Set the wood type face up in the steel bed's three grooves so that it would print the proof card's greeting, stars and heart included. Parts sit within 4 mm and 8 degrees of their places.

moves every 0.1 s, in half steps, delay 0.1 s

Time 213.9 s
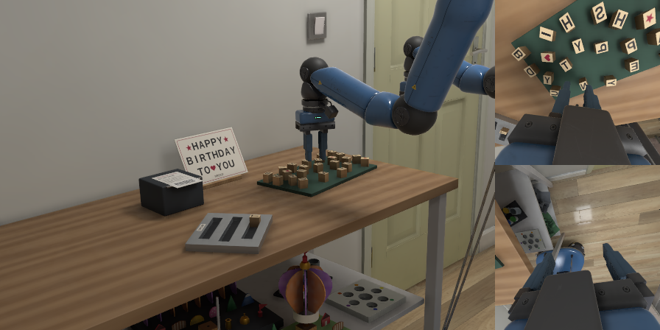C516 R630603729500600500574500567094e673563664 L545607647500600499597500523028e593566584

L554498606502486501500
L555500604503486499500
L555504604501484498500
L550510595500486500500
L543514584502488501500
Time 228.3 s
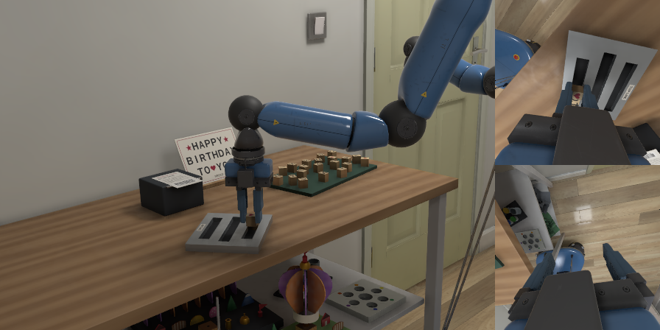C516 R630603729500600500574500567094e673563664 L500617556500600499402500518021e580566557

L500514500
L501512503
L502506507
hold
hold
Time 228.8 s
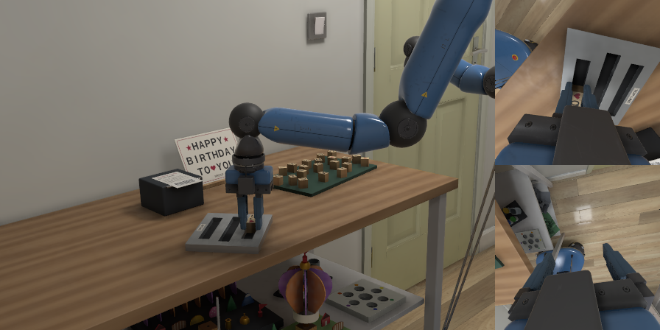C516 R630603729500600500574500567094e673563664 L500620557500600499402500518021e580566557

L500500500503500499510
L500500500503500499507
L501500503500500500500
hold
L500500500
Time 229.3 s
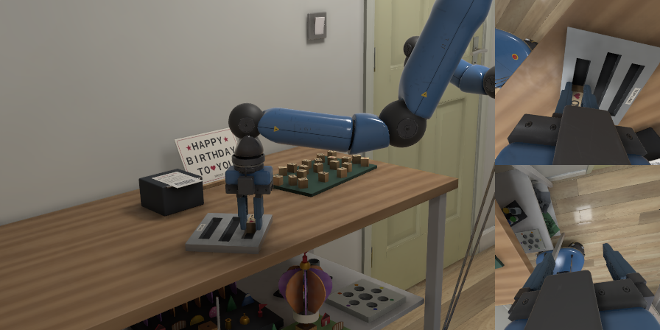C516 R630603729500600500574500567094e673563664 L500620557500600500402500518028e580566557

hold
L501496498
L500478500
L502462505500502500500
L510456531500514500500
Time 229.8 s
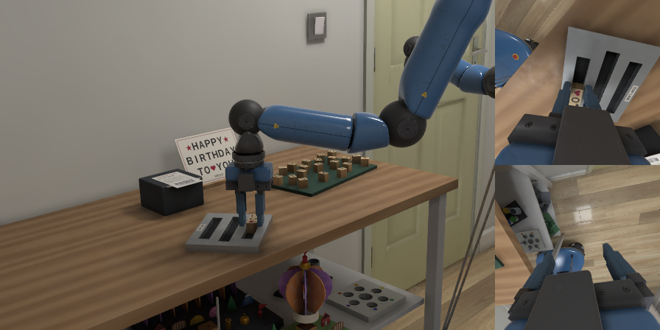C516 R630603729500600500574500567094e673563664 L500617557500600500402500518028e580566557

L520460561500528500500
L528468585500538500500
L532478602500542500500
L535488607500542500500
L534494609501544498500
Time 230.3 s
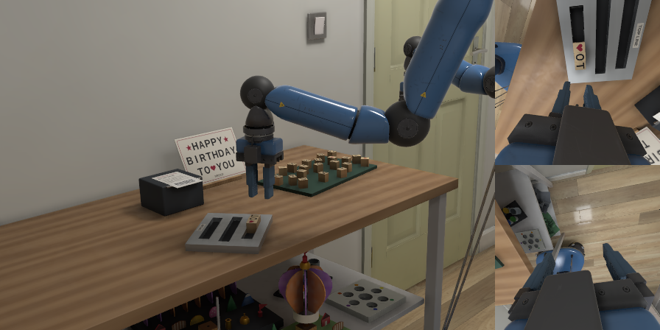C516 R630603729500600500574500567094e673563664 L507609578499600500412500547028e583567562

L534496609501544498500
L535496607500542500500
L536496610502544501500
L534496609503544499500
L534498609501542498500
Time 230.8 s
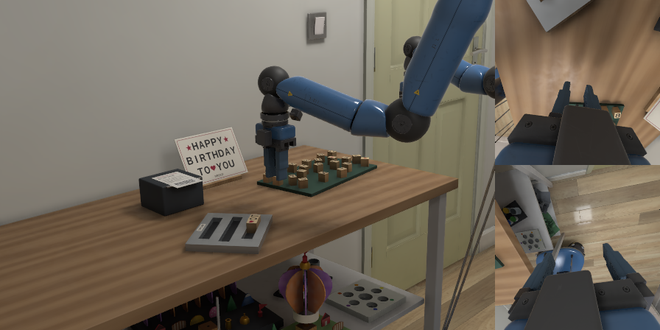C516 R630603729500600500574500567094e673563664 L517608608500600500439500579028e586567571

L533502606500542500500
L531510593502538501500
L524514577503532499500
L516516553501524498500
L510516531500514500500
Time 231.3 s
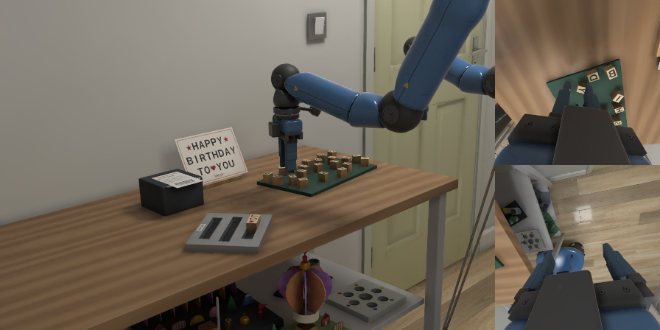C516 R630603729500600500574500567094e673563664 L525610634500600500471500596028e585564582

L505510515502506501500
hold
hold
hold
hold
L500516500
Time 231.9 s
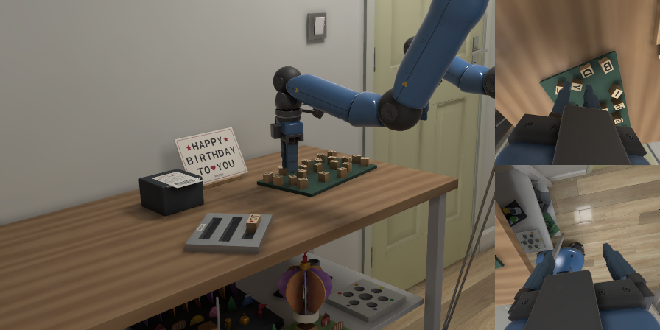C516 R630603729500600500574500567094e673563664 L526612637500600500475500597028e585564584

L499530497
L501530498
L501524498
L500516500
L500510500500500500472
